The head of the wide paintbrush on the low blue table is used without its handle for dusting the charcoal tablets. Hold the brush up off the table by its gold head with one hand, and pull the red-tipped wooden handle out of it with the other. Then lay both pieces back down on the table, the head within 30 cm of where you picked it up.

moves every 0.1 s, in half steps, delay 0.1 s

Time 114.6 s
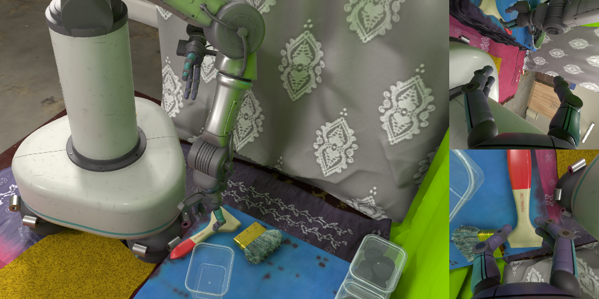C542 R499681407500600500430500571031t500477596i508520597m492520597e507589429 L487637455485550415490414451079t500545596i508455597m492455597e473596539

R488416505t500488500i500513500m500513500
R488430505t500488500i500513500m500513500e518434510 L500502500
R491452503t500488500i500512500m500512500e511452506
R492472504t500489500i500512500m500512500
R497488503t500491500i500511500m500511500
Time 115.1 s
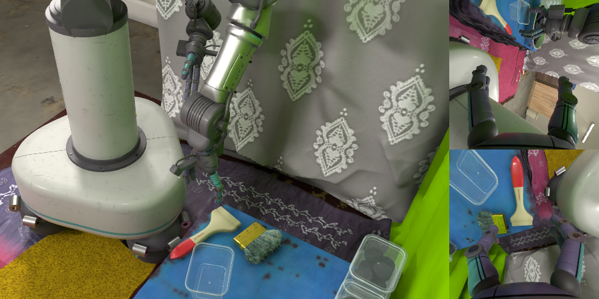C542 R496660408500600500430500571071t500458596i508540597m492540597e512572435 L486637455485550415490414451083t500550596i508450597m492451597e473596539

Rt500494500
hold
hold
hold
hold
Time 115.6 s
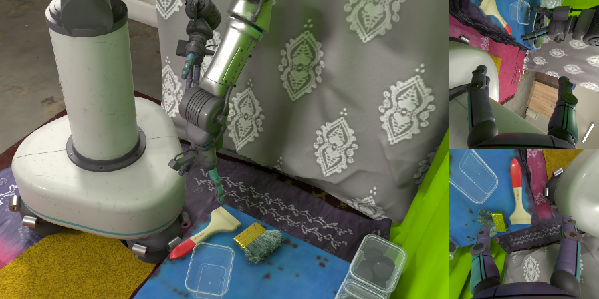C542 R496659408500600500430500571083t500450596i508550597m492550597e512571435 L486637455485550415490414451083t500550596i508450597m492451597e473596539

hold
hold
hold
hold
hold
